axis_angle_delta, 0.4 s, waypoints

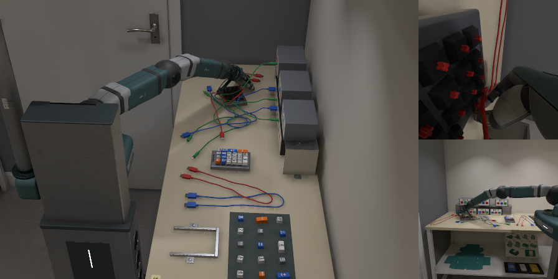R 754 -500 15, 13 -73 -67, 98 18 0, 5, tips 17 32 125, 16 58 126, 7 45 63. Base. Camera -1203 -419 1184, 80 4 -60, 5 -100 0

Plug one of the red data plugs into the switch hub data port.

position: 0.0 0.0 0.0; gripper: 0.8; thumb: 0.0 -0.3 0.0; index: -0.1 0.3 0.0; middle: 0.0 0.0 0.1
base: 0.0 0.0 0.0
